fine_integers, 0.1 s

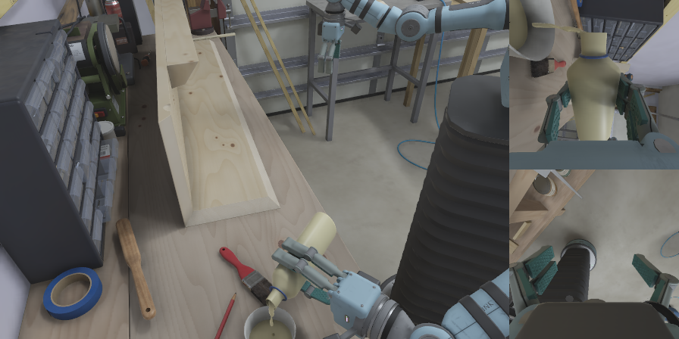R 553 -211 1126, 0 0 -100, 0 -100 0, 120. L 379 594 1124, 96 -26 -6, 9 9 99, 65. Camera 239 951 1635, 38 -69 -62, -90 -44 -6
55279,-21146,112644,31408,-3,-18,11996,37892,59419,112406,13046,11092,9094,6476

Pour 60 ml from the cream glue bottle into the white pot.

55253,-21185,112642,31414,-3,-12,11999,37875,59402,112501,13000,11098,9077,6151
